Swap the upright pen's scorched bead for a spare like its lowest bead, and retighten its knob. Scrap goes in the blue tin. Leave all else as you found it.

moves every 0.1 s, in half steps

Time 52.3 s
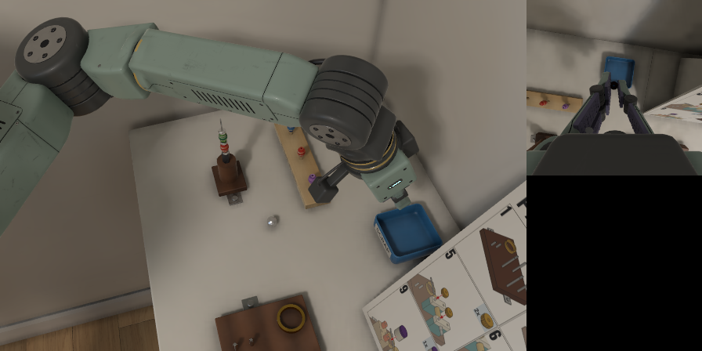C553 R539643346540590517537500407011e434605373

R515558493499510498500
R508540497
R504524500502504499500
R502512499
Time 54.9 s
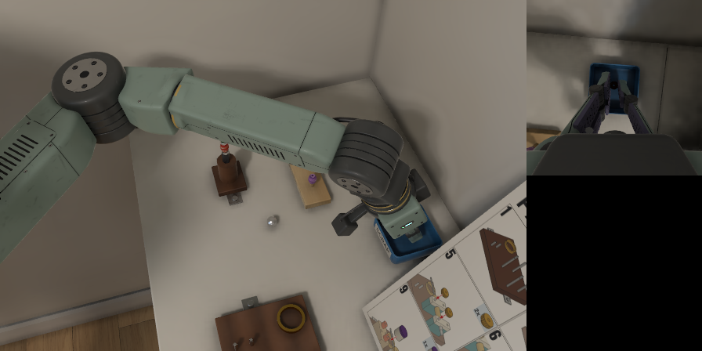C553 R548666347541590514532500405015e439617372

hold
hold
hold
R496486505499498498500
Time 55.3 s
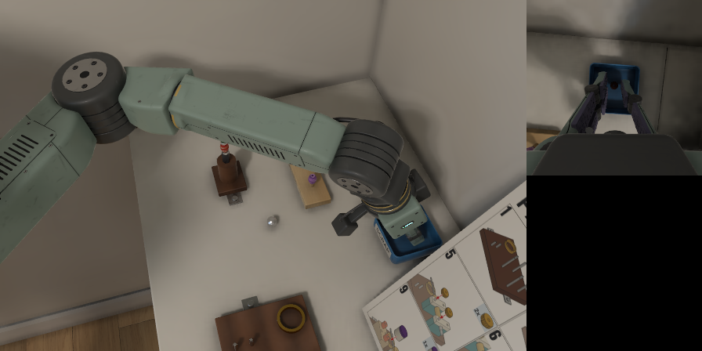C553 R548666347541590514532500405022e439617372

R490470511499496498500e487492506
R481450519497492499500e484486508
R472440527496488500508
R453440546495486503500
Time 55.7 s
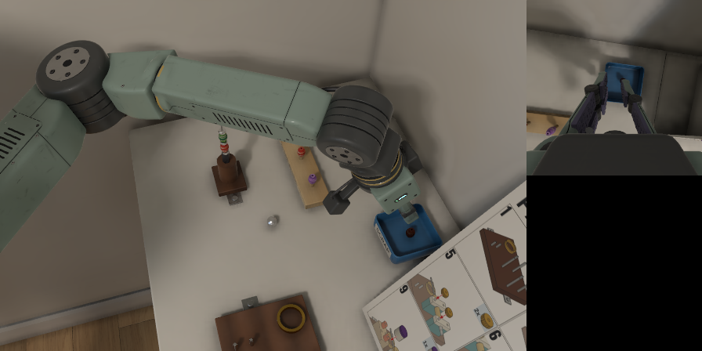C553 R543655352541590515539498408023e435613374

R436454564495484508500
R425470580494482513500
R420484588493482519500
R421494585487482525500
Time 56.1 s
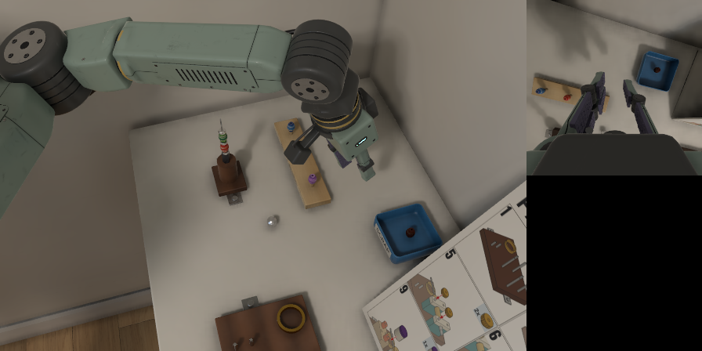C553 R527649369529594515550498414030e423609378

R425500575483484529500
R433504566483486529500
R442510555484488527500
R458516543488490522500
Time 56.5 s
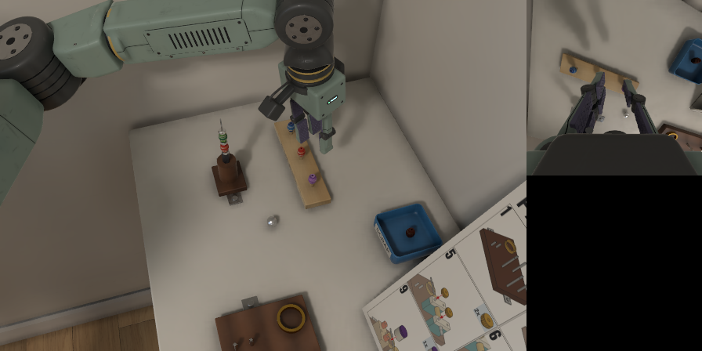C553 R513650382509599504559498420030e419608379

R468520532491492520500
R479518520494496513500
R489514512495498508500
R494508506499498506500
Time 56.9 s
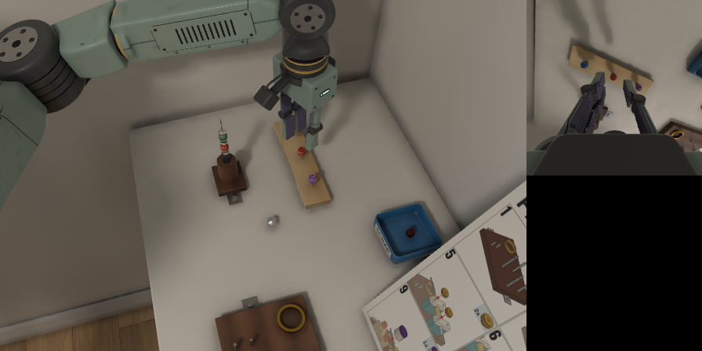C553 R509654386501600500562499421030e420609379

hold
hold
hold
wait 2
R500516500
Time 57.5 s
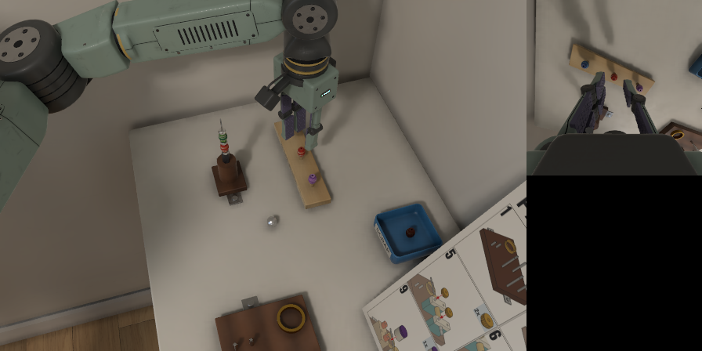C553 R509654386500600500562500422030e420609379

R499532498
R499538498
R500534500
R500528500
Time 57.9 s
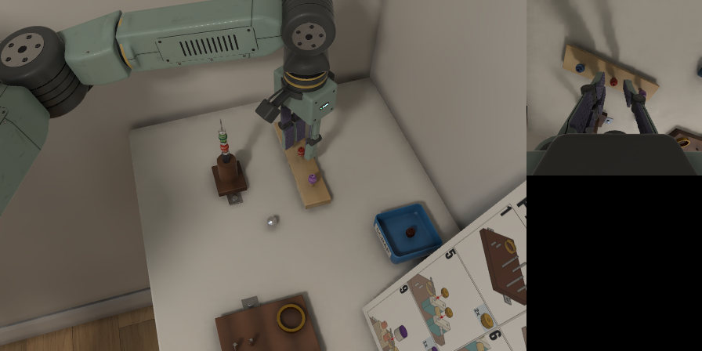C553 R509661386500600500562500422030e420612380

R500524500
hold
hold
hold
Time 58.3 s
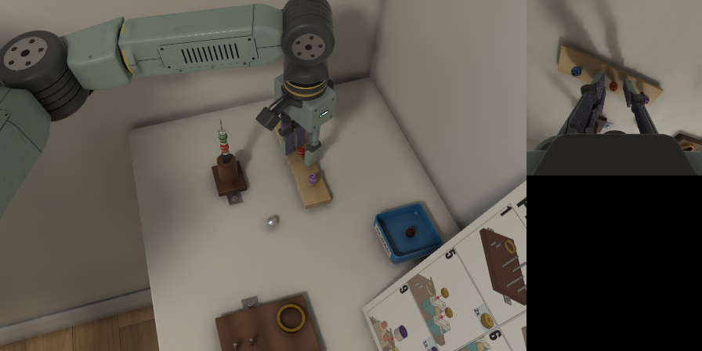C553 R509664386500600500562500422030e420614380

R500500500500500500479
hold
hold
hold
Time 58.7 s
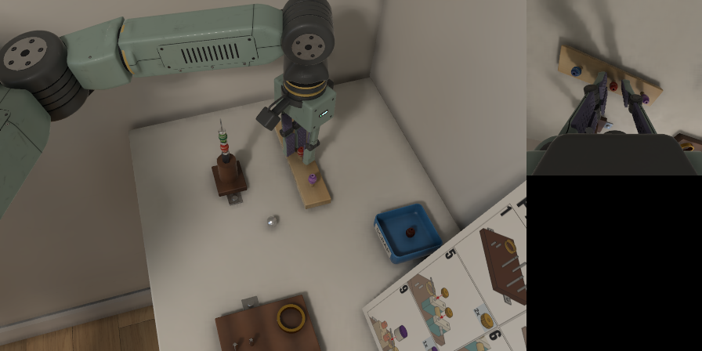C553 R509664386500600500562500422020e420614380

hold
hold
R498500501500500500497
hold
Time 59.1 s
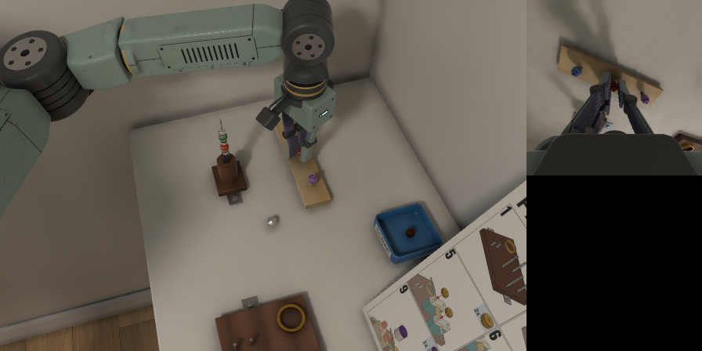C553 R509664386500600500562500422011e419614380

R500500500
hold
hold
hold
R500486500
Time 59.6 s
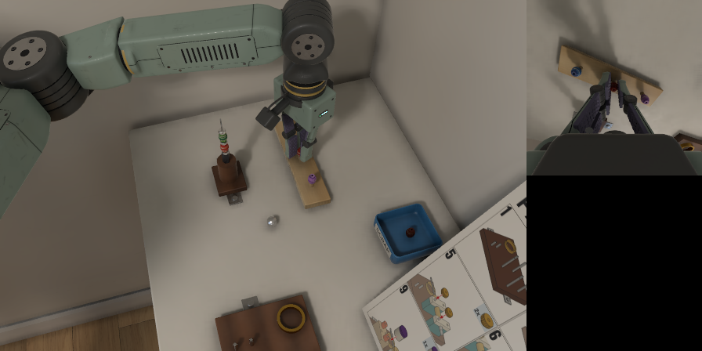C553 R509664386500600500562500422010e419614380

R500470500e503492498
R498454501
R496440500
R488416496e492442491
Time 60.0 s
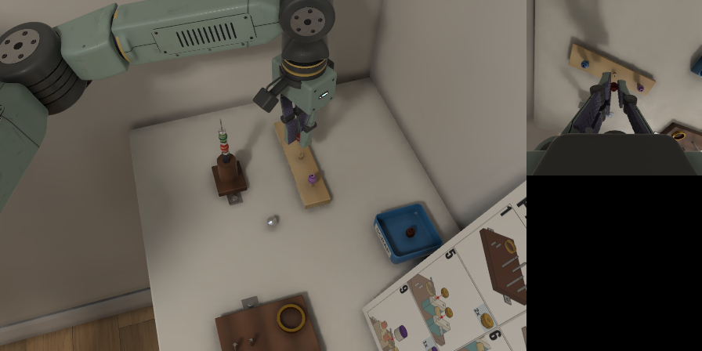C553 R508653386500600500562500422010e420610380

R477398493e481426488
R461392491e472430489
R451404490
R437426485
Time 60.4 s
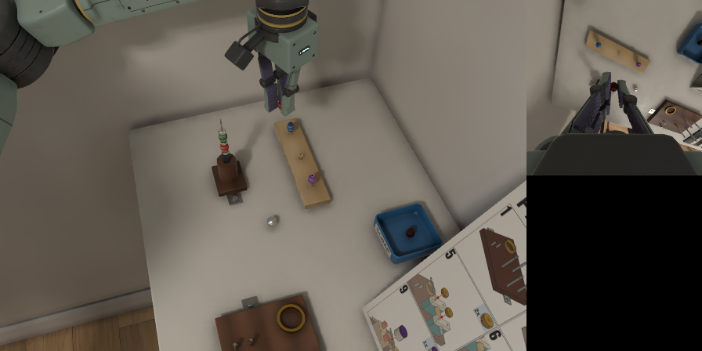C553 R499631384500600501562500422010e414596378

R427452482
R428472483
R434484485
R448498488
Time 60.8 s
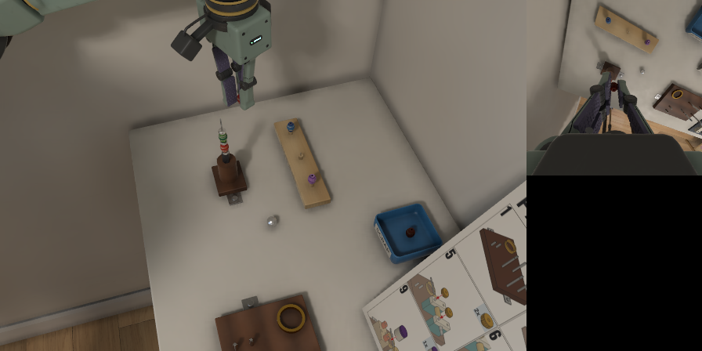C553 R485625380500600501562500422010e400592379

R459508490
R472512494
R481510496
R489506497
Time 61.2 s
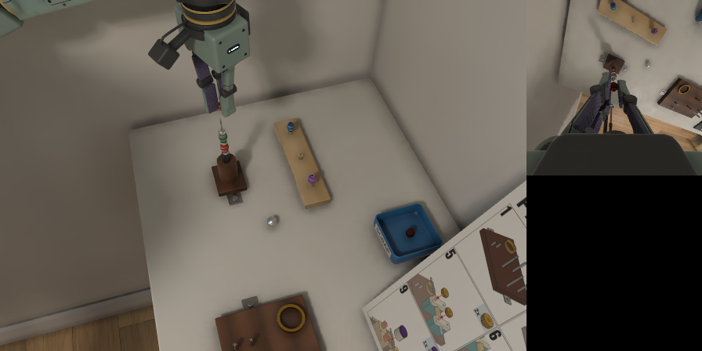C553 R479627379500600501562500422010e393593379

hold
hold
hold
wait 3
R497504499
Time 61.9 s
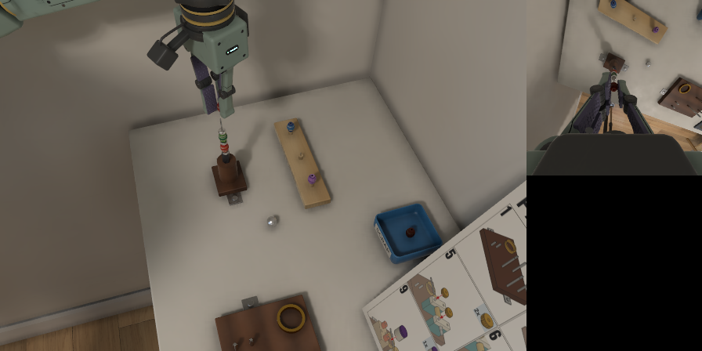C553 R479627379500600500562500422010e393594379

R495506496
R495508496
R496508498
R497508499
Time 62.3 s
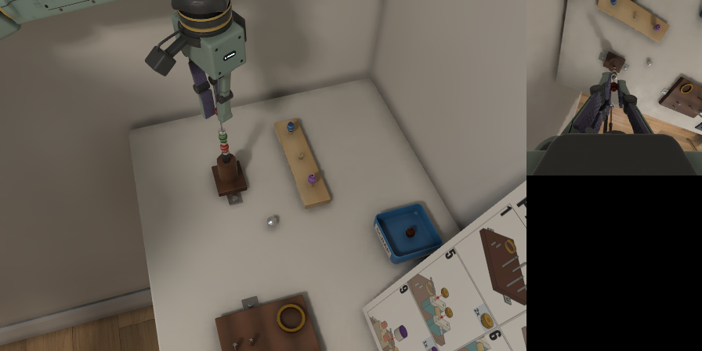C553 R478629378500600500562500422010e392595380

R499506498
R500506500
R500506500
R500508500
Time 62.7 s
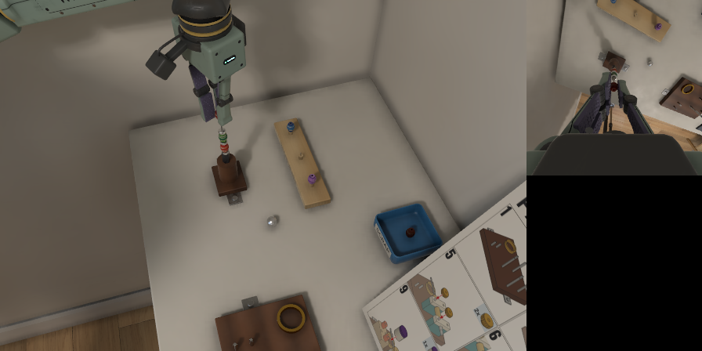C553 R478630378500600500562500422010e391595380

R500506500
R500504500
hold
hold
hold
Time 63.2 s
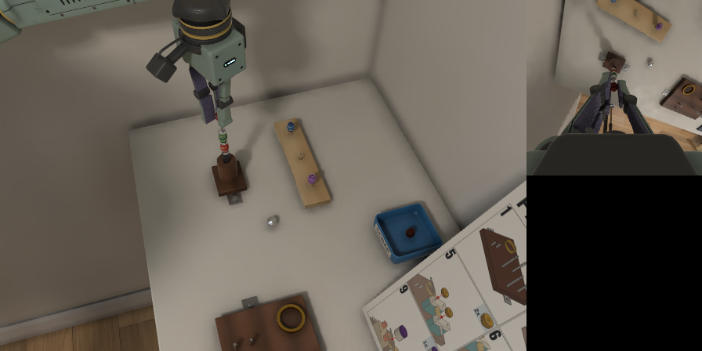C553 R478631378500600500562500422010e391596380

R500512500
R500522500
R500524500
R500522500
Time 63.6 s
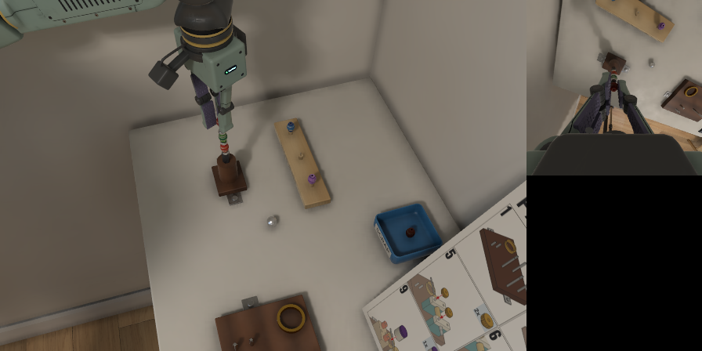C553 R478635378500600500562500422010e391598381

hold
R500504500
hold
hold
R500500500500500500518
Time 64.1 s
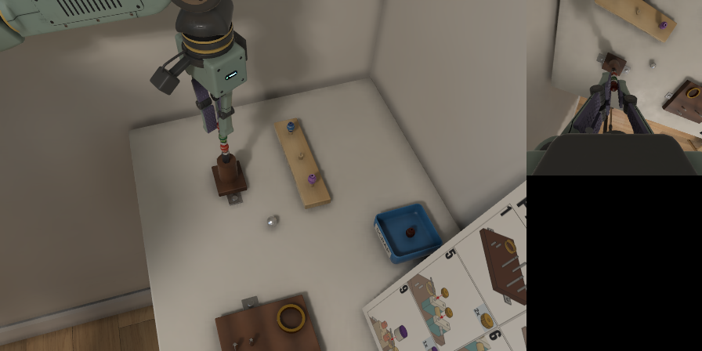C553 R478636378500600500562500422010e391598381

hold
hold
hold
hold
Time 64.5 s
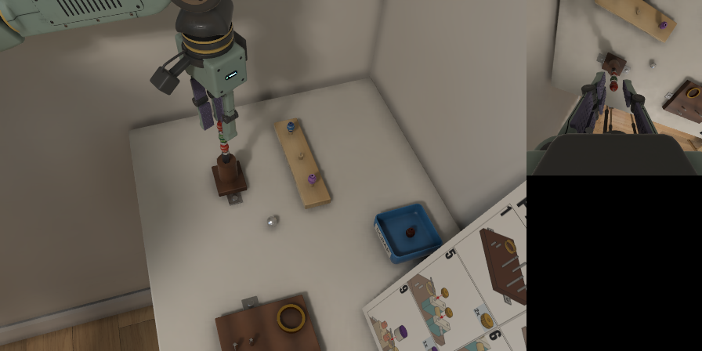C553 R478636378500600500562500422028e391598381

hold
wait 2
R500486500
R500470500500498500500
R500458500500482500500
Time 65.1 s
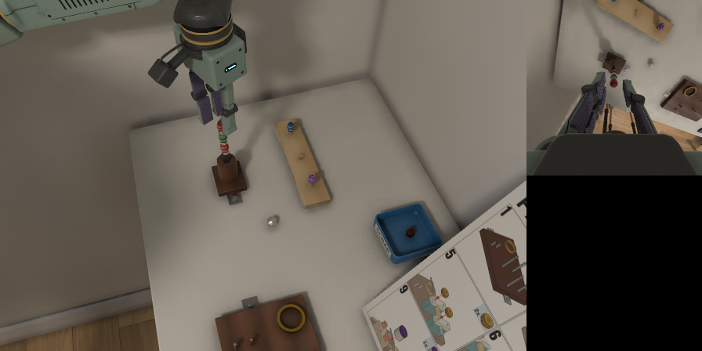C553 R478632378500600500564500423028e391597380

R502456496500462500504
R516468480500440500500
R529486463500424500500
R541498448500412500500e529456482
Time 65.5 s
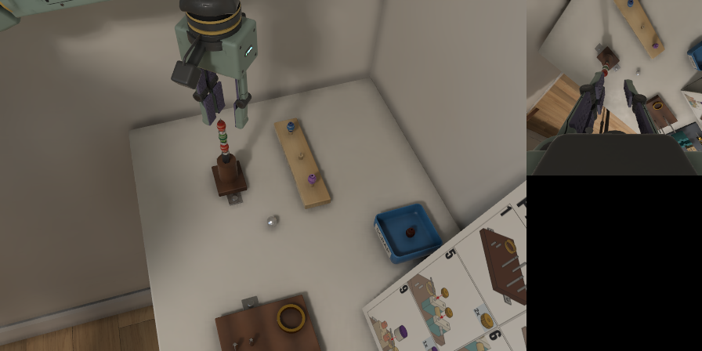C553 R482627372500600500592500462032e394589378

R543506445500410500500e533462482
R540512447500410500500e538490493
R536520452499408498500e537504498
R532532461499406498500e531516504
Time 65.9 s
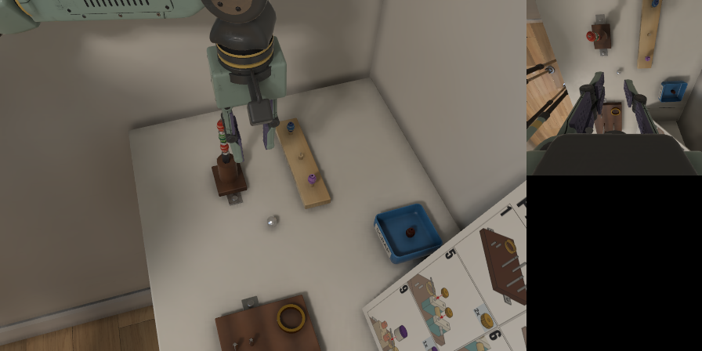C553 R491630361500600500596500528032e402585375

R525544468500406500500e524514504
R517558478500408500500e515526509
R510566486500408500500e507530512
R506568491499410498500e503520508
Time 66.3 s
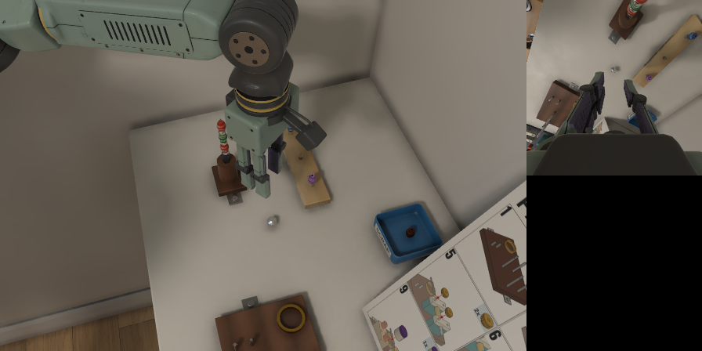C553 R494643357499600500556501583032e406590377

R506566494502416499500e504524510
R505560492500426500500e506536513
R506552494499436498500e505528508
R502540496500448500500e502512503
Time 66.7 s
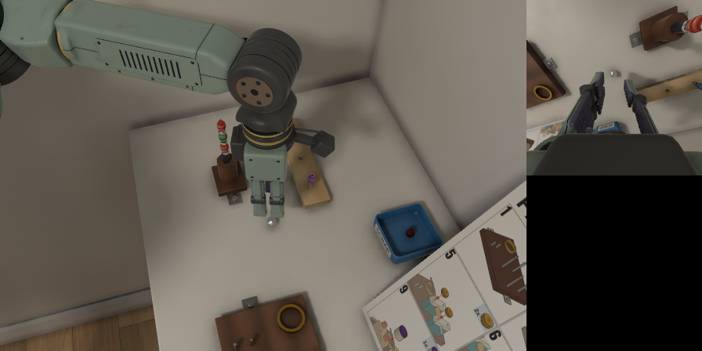C553 R495655356500600500507500600032e408596379

R501530497500460500500
R501522497500472500500
R502516499500482500500
R500508500500490500500
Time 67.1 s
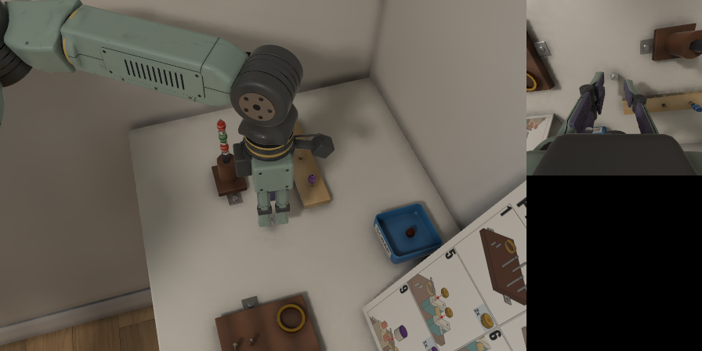C553 R495660355499600500488500599032e408596379

R500502500
hold
hold
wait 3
R500514500
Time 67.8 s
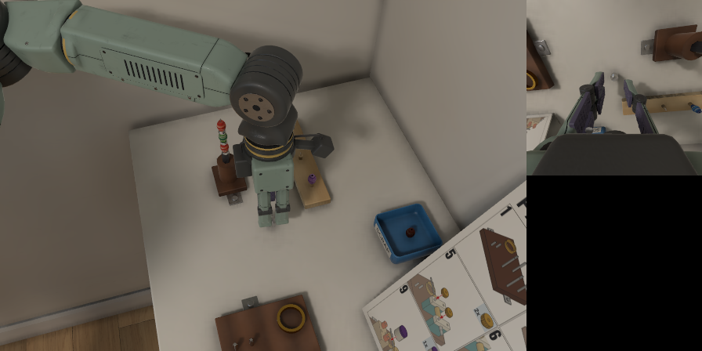C553 R495660355500600500487500599032e408596379

R500530500
R500538500
R501534502
R501528502
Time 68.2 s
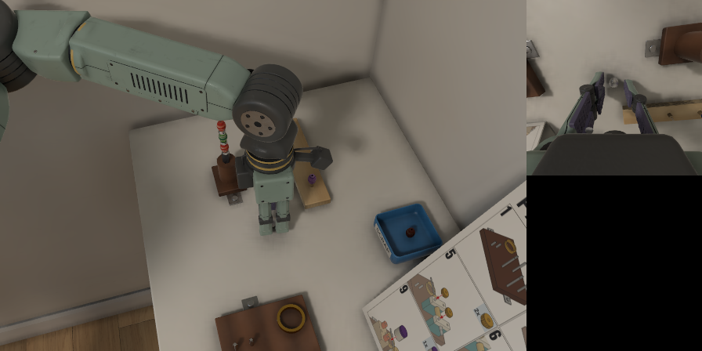C553 R495667355499600500487500599032e409600380

R500522500
R499514498
hold
hold
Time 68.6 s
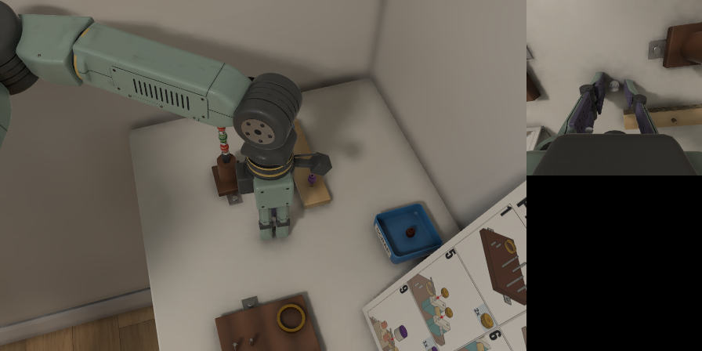C553 R495670355500600500487500599032e409601380

R500498500502500499468
hold
hold
hold
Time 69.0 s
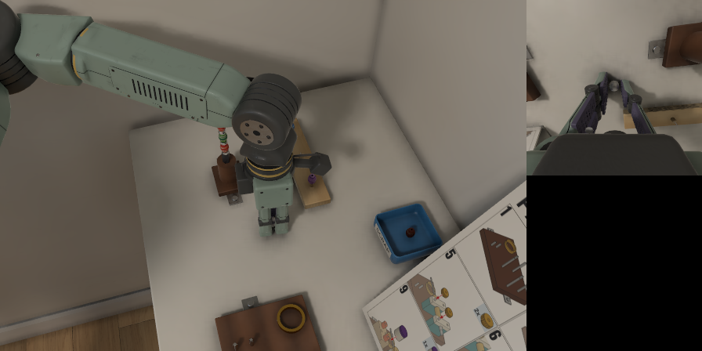C553 R495670355500600500487500599017e409601380

hold
hold
hold
hold
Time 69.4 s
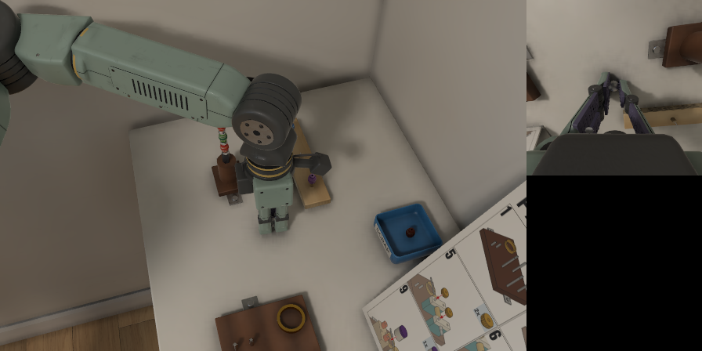C553 R495670355500600500487500599014e409601380

hold
hold
R500490500500494500500
R500476500500484500500
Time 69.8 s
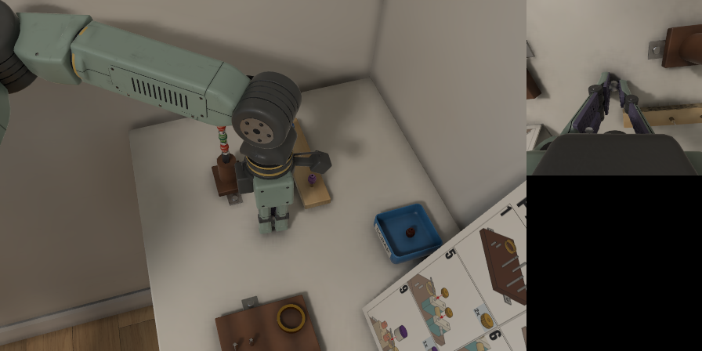C553 R495668355500600500484500599013e409600380

R499460503500466500500
R498450504498450501500
R496436505498434501500e492480495
R495426508500422500500e490480495
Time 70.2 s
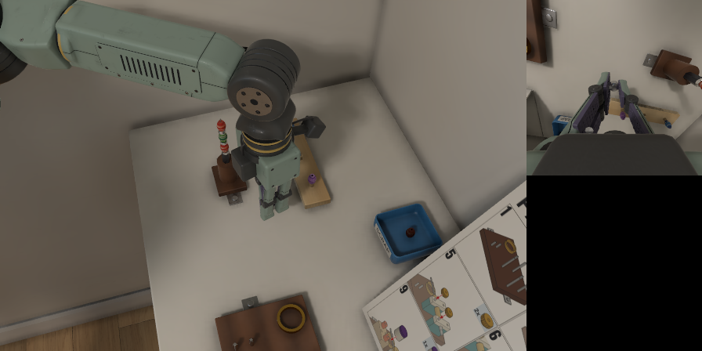C553 R495656356500600500446500584013e407595379

R492420510500416500500e491486496
R492416510500412500500e490476492
R490418511498412501500e493468488
R490418514501410502500e495472489
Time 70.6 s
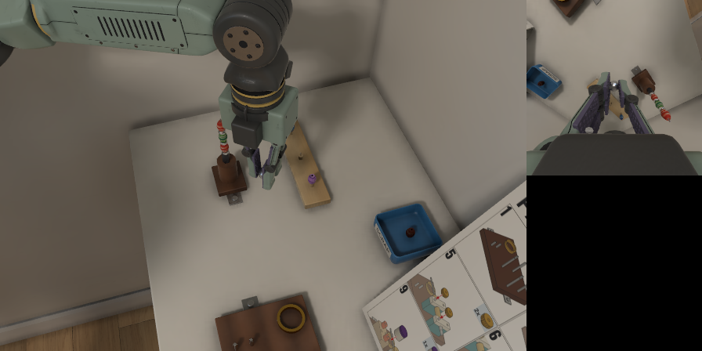C553 R493638358500600500406501534013e405589377

R485426521501412502500e488470489
R478436528500410500500e480474491
R469450538500414500500e472486496
R465466546498420501500e466486495
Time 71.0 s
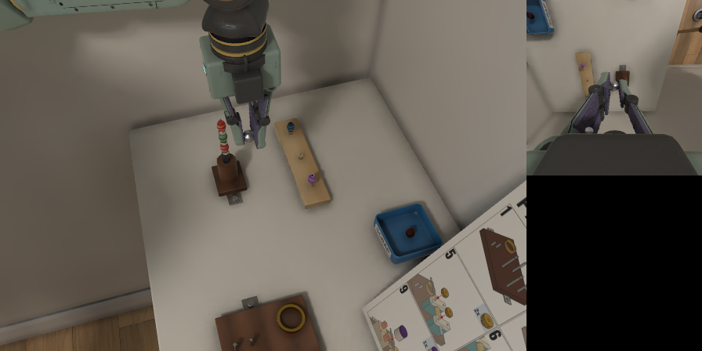C553 R487625365500600500404500471013e401585375

R465476546498430501500e464480492
R467484542501440502500e464482492
R474492533501452502500e477500500
R479500527500462500500e484516508
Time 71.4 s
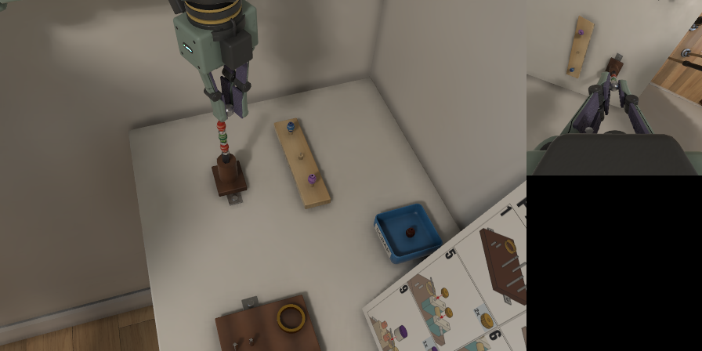C553 R481622373500600500425500434013e394582374

R483508522500468500500e484516508
R486510518500470500500
R490510514500476500500
R494508509500484500500
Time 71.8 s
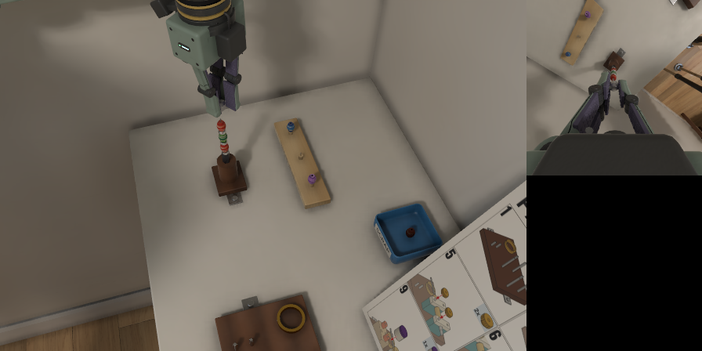C553 R478624377500600500439500421013e390584375

R496504505
hold
hold
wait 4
R500504500
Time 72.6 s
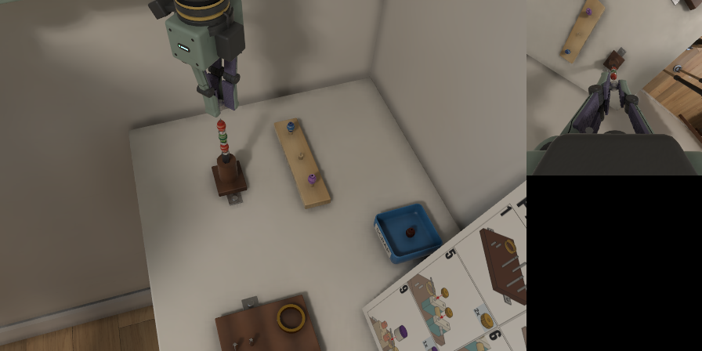C553 R478625377500600500441500420013e390584375

R499510503
R498514504
R497514502
R498514501
